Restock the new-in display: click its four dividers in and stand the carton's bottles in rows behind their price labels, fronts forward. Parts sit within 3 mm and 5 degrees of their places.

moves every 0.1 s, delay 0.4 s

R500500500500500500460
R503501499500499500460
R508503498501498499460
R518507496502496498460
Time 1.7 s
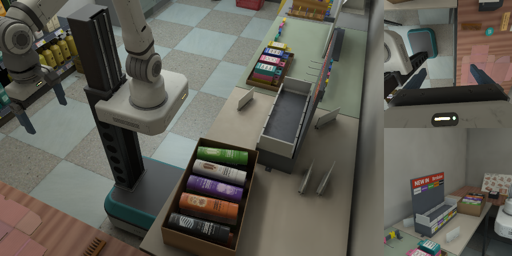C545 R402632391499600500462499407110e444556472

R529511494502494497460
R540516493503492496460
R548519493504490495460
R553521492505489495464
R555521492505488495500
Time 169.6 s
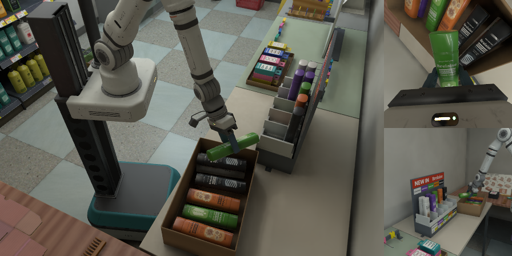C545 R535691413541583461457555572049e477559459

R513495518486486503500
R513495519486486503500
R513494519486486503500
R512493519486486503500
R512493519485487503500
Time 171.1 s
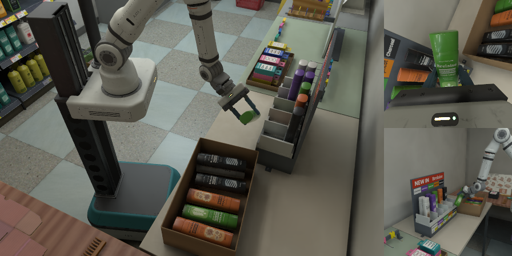C545 R556682444566552446428563472049e490563480

R515495525483488502500
R514495525483489502500
R515495526483489502500
R516496526483489502500
R516497527483489502500
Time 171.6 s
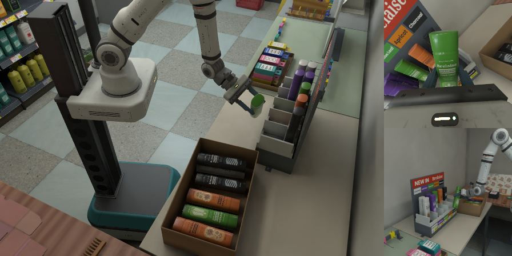C545 R564680456575540447434547441049e495567488

R516497527483490502500
R516497527483490501500
R515499525484491501500
R514500522485492501500
R512500517488494500500
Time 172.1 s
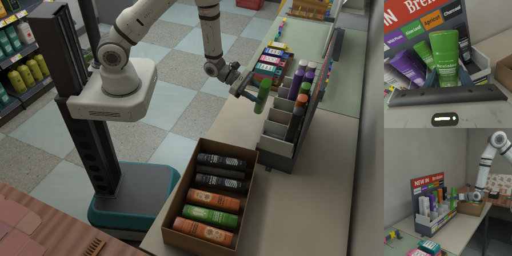C545 R572678470584527452446522419049e500572497

R509499512492495500500
R505499506496497500500
R502499502
hold
hold
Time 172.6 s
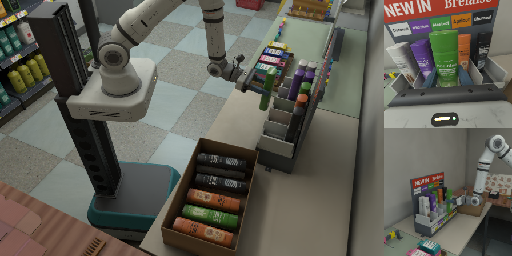C545 R578678480589517458457501410049e505578502

R504499498
R510499495
R520500491
R527501488
R531503486
R530506485
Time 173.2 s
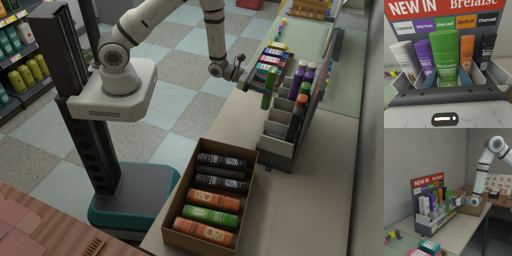C545 R580678480589517459458500409049e505578502

R526509487
R520512490
R513512494
R508512496
R504510498
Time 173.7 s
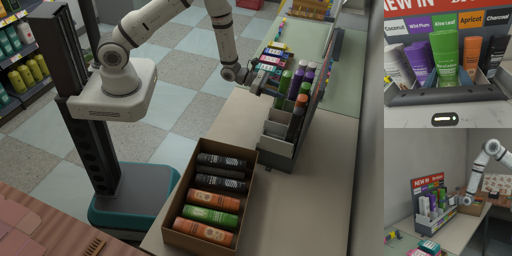C545 R594680473589517458458500409049e510584496

R502507499
R500504500
R500503500500500500512
hold
hold
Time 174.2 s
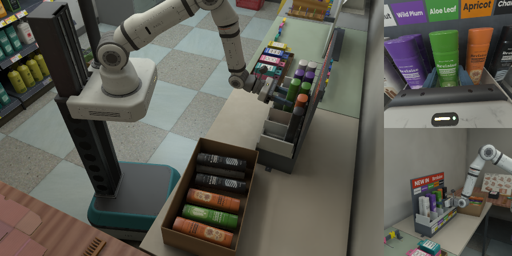C545 R600686471589517458458500409049e514590495

hold
hold
hold
hold
hold
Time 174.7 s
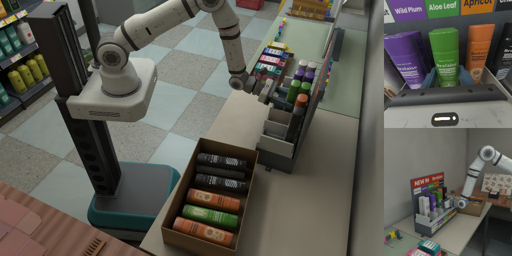C545 R600687471589517458458500409060e514591495

hold
hold
R494499503
R488498506
R478495510
R470494511501501500500
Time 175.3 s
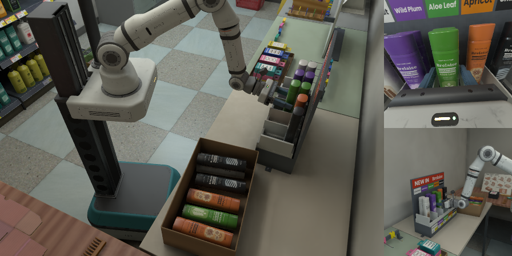C545 R600687471589517458458500409061e514591495

R466494507504503500500
R468495501508504500500
R473497491512507499500
R478500482515509499500
R482501478517510499500
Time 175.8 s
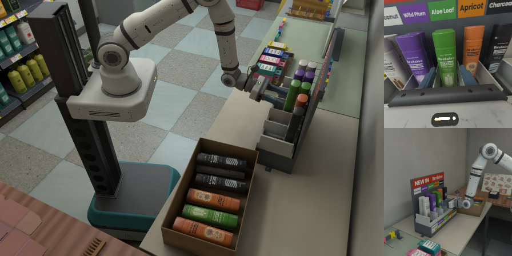C545 R589685475589518458456502410061e511586498

R484502477517510499500
R484502478517510499500
R484503478517511499500
R485503479517511498500
R485504480517511498500
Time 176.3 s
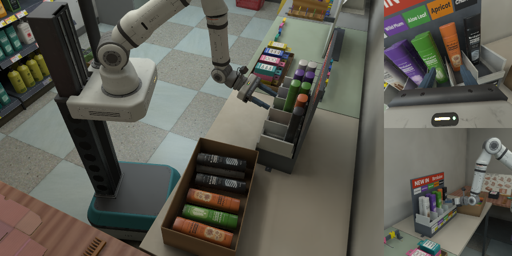C545 R577685467582529451444525421061e506578495

R485505481517511498500
R485504481516511498500
R485504482516512498500
R485505483516512498500
R485505484516512498500
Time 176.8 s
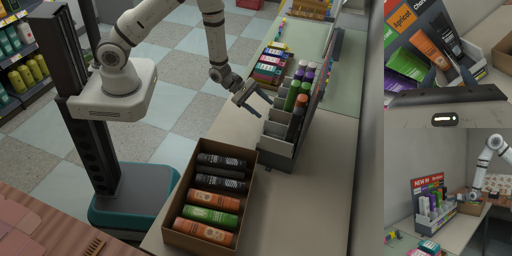C545 R570687456574542447432548444061e501573488

R485505484516512497500
R485505485516512497500
R485505486516512498500
R486504487516513498500
R486505487515513498500
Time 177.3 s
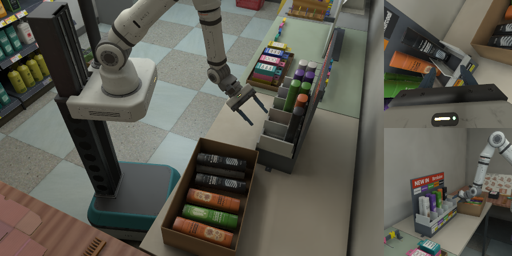C545 R562690447564555447426563475061e497569482

R486505488515513497500
R486505488515513497500
R486505489515513498500
R487504490515513498500
R487504490515513498500
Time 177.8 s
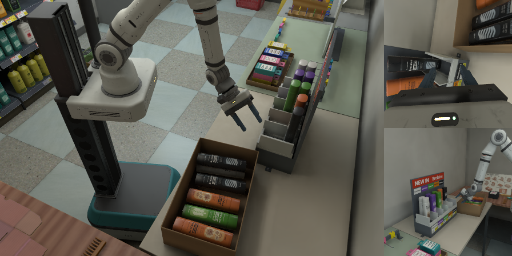C545 R555692440556567450428568511061e493565476

R487504491515514498500
R487504491514514499500
R488504491514514499500
R488504492514514499500
R488503492514514499500
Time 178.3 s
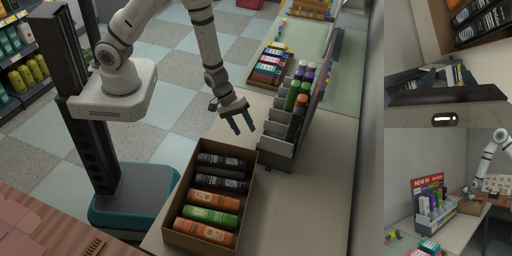C545 R548695435547577458437563545061e488563471

R488503492514514499500
R488503492514515499500
R488503492514515500500
R488502492514515500500
R488502493514514500500
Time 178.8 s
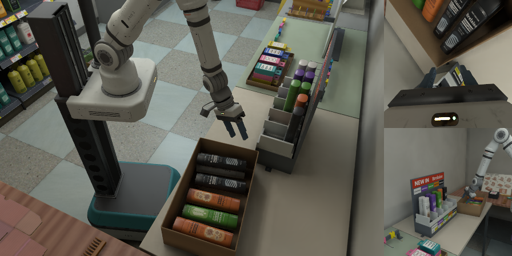C545 R542697431539586468453549573061e484561465

R488502492513515501500
R488501492513515501500
R488501493513515502500
R488501492513515502500
R487502492513515503500
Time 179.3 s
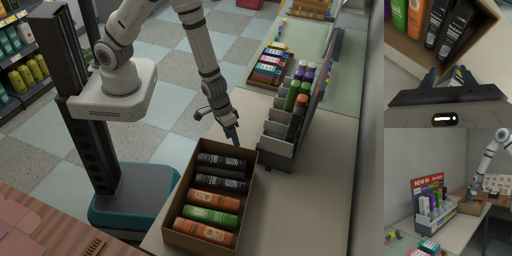C545 R536698426532593480475528593061e480561460

R487502492513515503500
R488502492512515504500
R489505492511514504500
R491508493510512503500
R493510495507508502500
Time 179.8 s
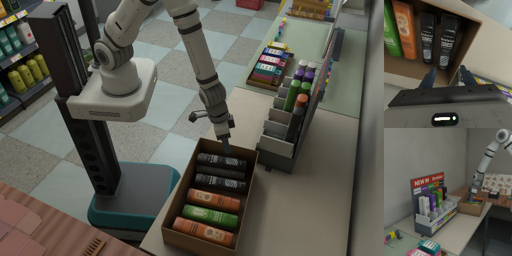C545 R529699422525597495501505600061e477562453

R496509497504505502500
R498506499
hold
R500501500500500500500
R500500500
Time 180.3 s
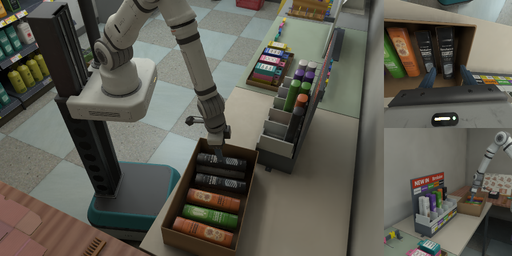C545 R525703419520598506520491598061e478565447

hold
hold
R500502500
R500506501
R501512501
R501516502
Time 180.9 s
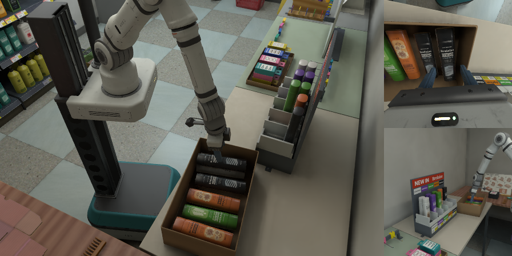C545 R525703419519598506520490597061e478566447

R501520503
R501522503
R501522502
R500521501
R499518500
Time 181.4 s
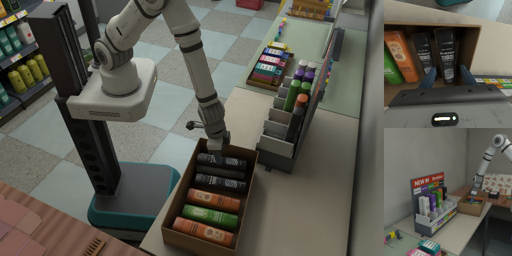C545 R525710420519598506520490597061e482570444

R499515500
R500510500
R500506500500501500484
R500503500
hold
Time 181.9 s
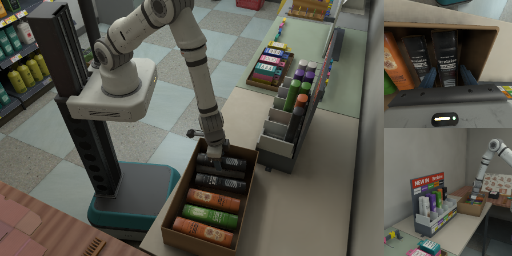C545 R525720420519598506520490597061e487577441

hold
hold
hold
R500497500500500500493
R500493499500500500504
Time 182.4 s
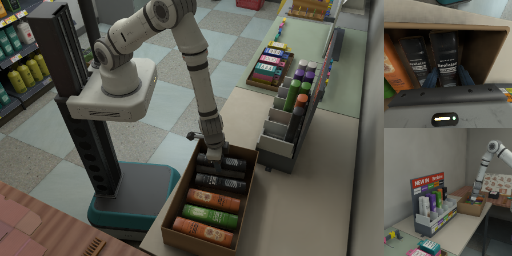C545 R525722420519598506521490597049e488578440

R501484498
R502475497500499499500
R503463496
R503456495
R502456495498498500500
R502462495496495499500
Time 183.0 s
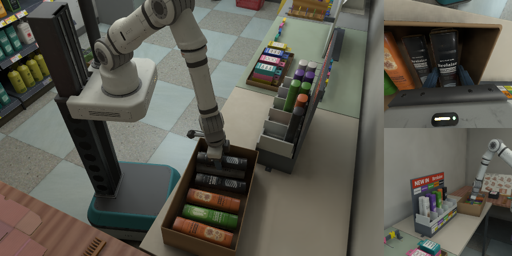C545 R526716420519598506520490597049e485574442

R503472497493492498500
R503482498491490497500
R503492500489488497500
R503497500488486497500
R504499500487485497500
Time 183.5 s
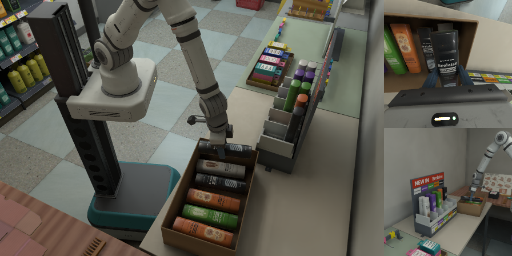C545 R527697417521598502514495599049e476562450

R503500500487485497500
R503500500487486498500
R502500500486486499500
R503499500486485499500
R503499500487485500500
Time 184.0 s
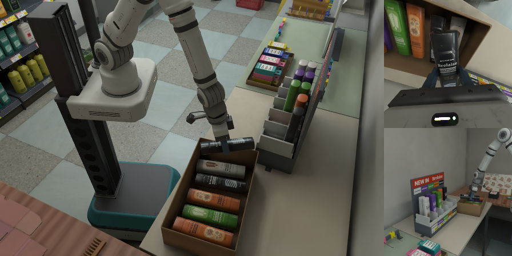C545 R529695417528595487490516598049e475560454

R503499499487486501500
R504498499486486501500
R503498500486486501500
R504497501486486501500
R504497501486487502500
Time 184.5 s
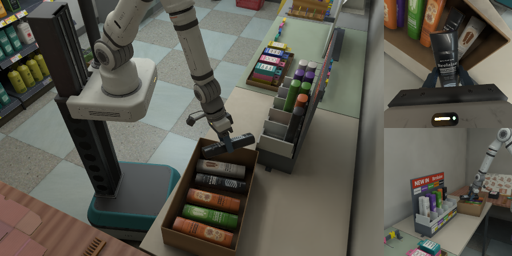C545 R531695417534590473466539586049e476559457

R504497501486487502500
R505496501486486502500
R505496501486486503500
R505495502485487503500
R506495503485487503500
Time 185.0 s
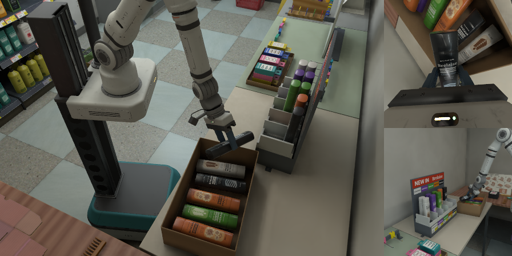C545 R533694417540582459446557562049e479560460

R506495503486487503500
R506495503486487503500
R506494504485487504500
R507494505485488504500
R508494506485488504500
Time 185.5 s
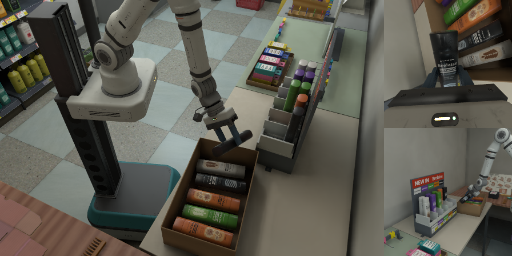C545 R536692418546573450431565531049e482561462

R508494506485488504500
R509493506485488504500
R509493507485488504500
R509493508485488504500
R510493509484488503500
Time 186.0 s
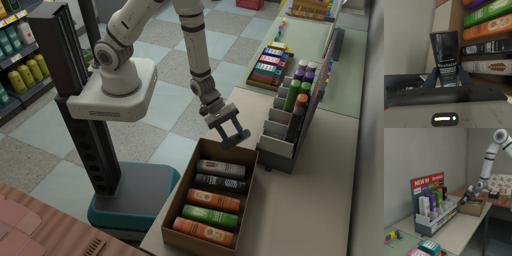C545 R540689421554562443423564497049e486563465

R510493510484488503500
R511493511484489504500
R511492511484489504500
R512492512484489503500
R511493513484489503500
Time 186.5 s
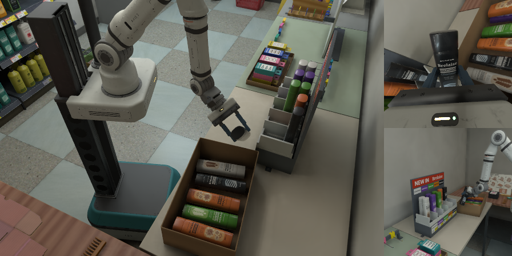C545 R545686425563549440423553464049e491566467

R512493515484489503500
R513492516484489503500
R513492517484489503500
R514493518483490502500
R514493519483490502500
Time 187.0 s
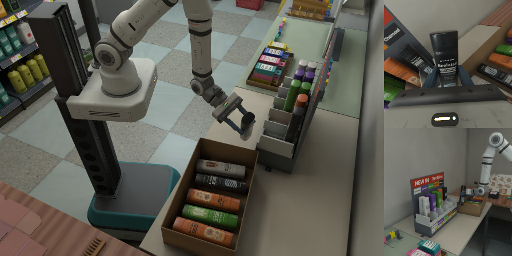C545 R551683432572536440430534437049e496570471

R514493518485491502500
R513493516487492501500
R511495513490493500500
R508497510492495500500
R504498505
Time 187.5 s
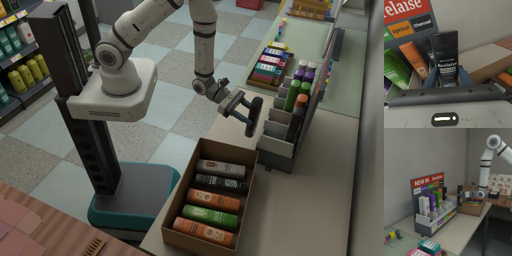C545 R558679441581523445442510419049e501573476

R501498502498499500500
hold
hold
hold
R505500498
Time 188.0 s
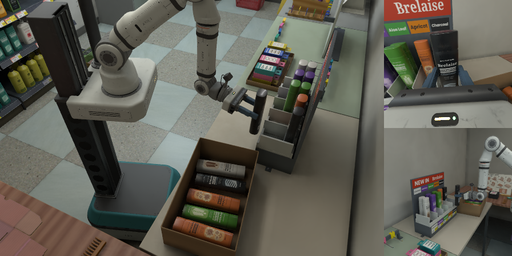C545 R562678445584517449448500414049e503576478

R511500495
R520500491
R527501488
R531503486
R530506485
R526509488
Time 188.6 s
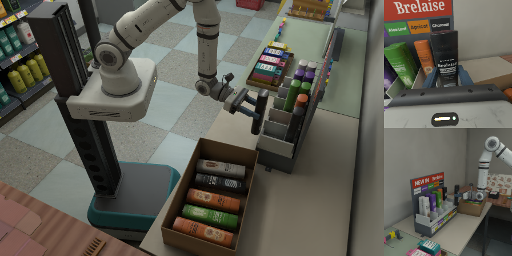C545 R565678444584517449448500414049e503576476

R520512491
R513513494
R508512495
R504509497
R502507499
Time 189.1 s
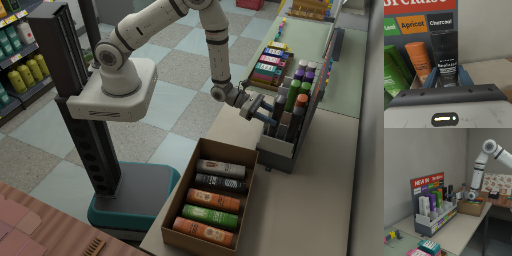C545 R579681437584517449448500414049e507582473

R500504500
R500503501500500500511
hold
hold
R500501500
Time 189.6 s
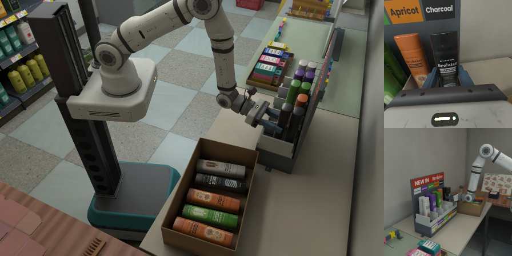C545 R583687436584517449448500414049e510587472

hold
hold
hold
hold
hold
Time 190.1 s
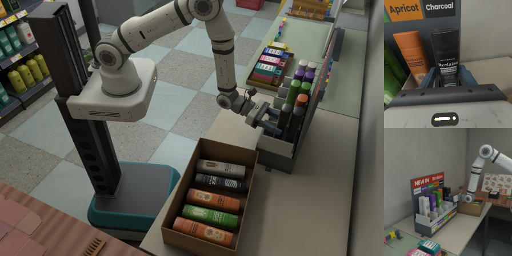C545 R583687436584517449448500414060e510588472

hold
R495499503
R488497507
R479495512501500500500
R472494513502501500500
R469493507504503499500
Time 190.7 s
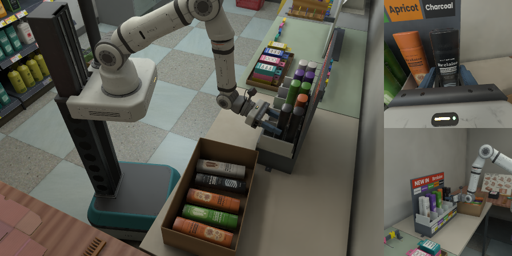C545 R583687436584517449448500414060e510587472

R469494498507505498500
R474496485511508497500
R480498475514510497500
R484499469516511496500
R484500467516511495500
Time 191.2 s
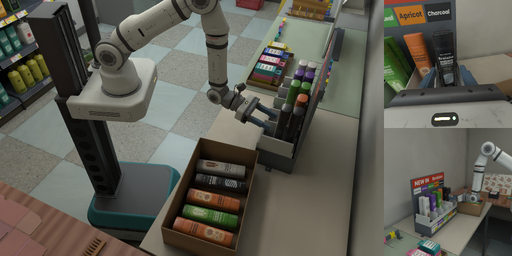C545 R570685440583518448446504416060e507581474

R485501468516511495500
R486502469516511495500
R486502470516511495500
R485502471516511495500
R485503472516511495500
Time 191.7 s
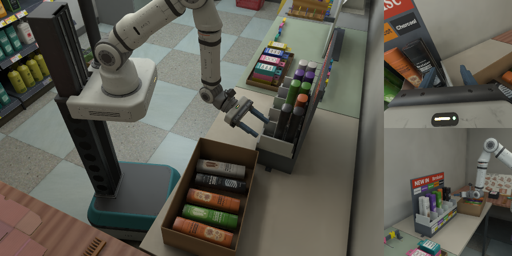C545 R561684426575528440434528430060e500576466

R486503473516512495500
R486503473516512494500
R486503474516512494500
R485504475515512494500
R485504476515512494500
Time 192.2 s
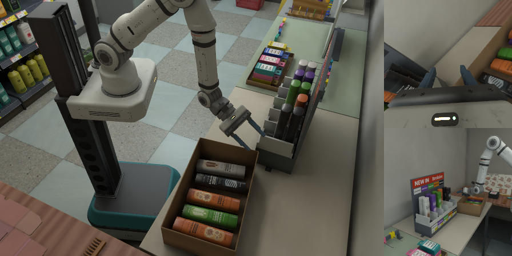C545 R553685411566539436426551456060e493572459

R485505477515512494500
R486504477515512495500
R486504478515512495500
R486504478515512494500
R486504479514513494500
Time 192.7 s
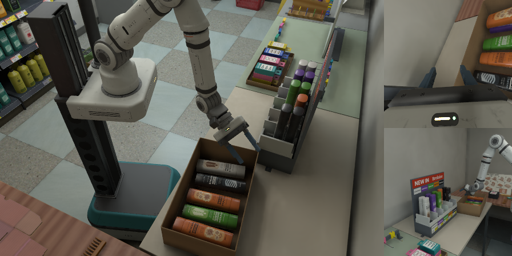C545 R546688398557551435427567488060e487570452

R485505479514513495500
R486505480514513495500
R485505480514513494500
R485504481514514495500
R485504482514514495500
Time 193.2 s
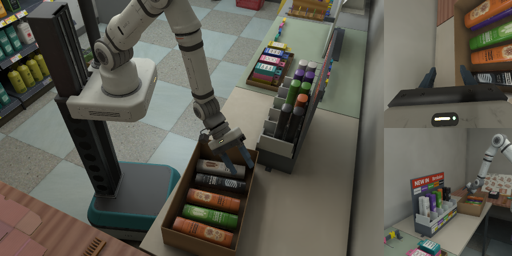C545 R539690387549562439435573522060e481568446

R486504482514514495500
R485505482514514496500
R485504482514514496500
R485504484513514496500
R485504484513515497500
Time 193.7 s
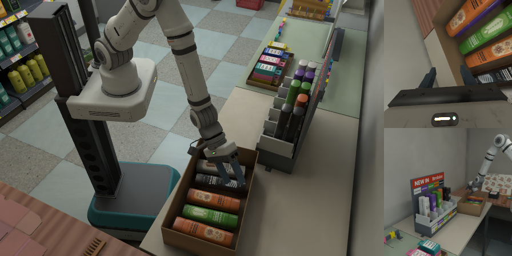C545 R531692377541573445451568554060e476568440

R485504484513515497500
R485503484513515497500
R484504485513515498500
R483504485513515499500
R483504486513516499500
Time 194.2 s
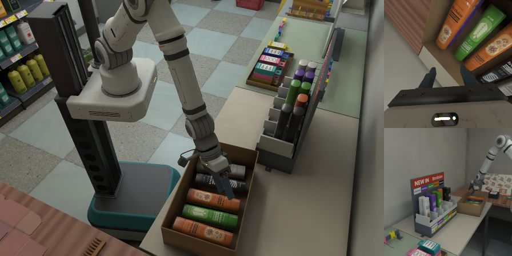C545 R524695368533583455473554580060e471569435

R483503486512516500500
R484503487512516500500
R484504487512516501500
R485505488511516501500
R486507489510515502500
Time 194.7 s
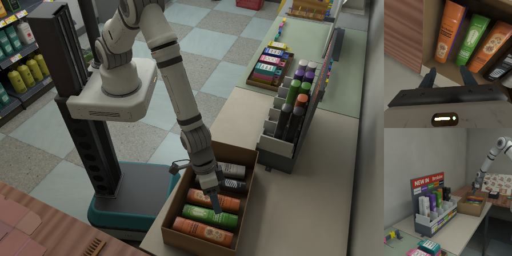C545 R515697360525591467499534594060e468572429

R488510492509513502500
R492511494506509502500
R495510496504506501500
R498506498
R499503500
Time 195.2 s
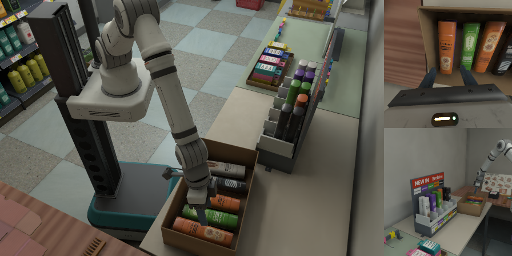C545 R507699354516597480525515596060e466578422

hold
hold
hold
R500503499
R500506499
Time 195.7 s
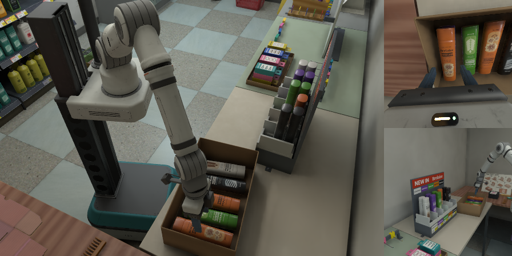C545 R506703352513598484532511594060e466581420

R500512499
R499517498
R499521498
R499522498
R499522498
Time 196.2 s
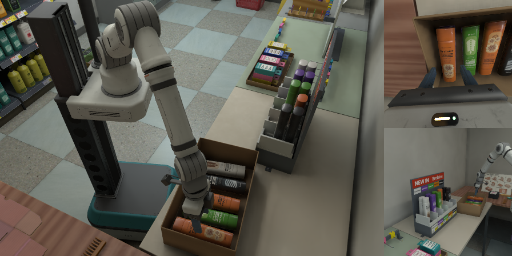C545 R506706352513598484531511594060e467582419

R500520499
R500518500
R500515500
R499510500
R500506500500500500484
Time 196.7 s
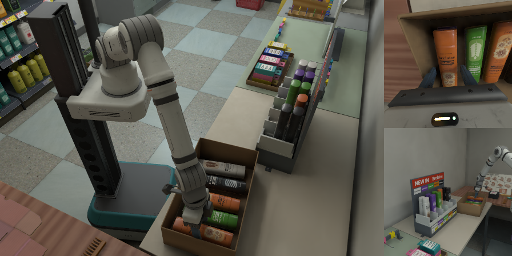C545 R505717351513598484531511594060e469590415

R500503500
R500502500
hold
hold
hold
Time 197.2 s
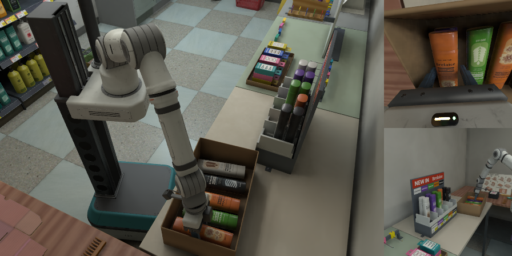C545 R505722351513598484531511594051e470593413

R500498500500500500493
R500493501500500500504
R500483501
R501473502
R501461504
R501454506499499500500
R503454508498497499500
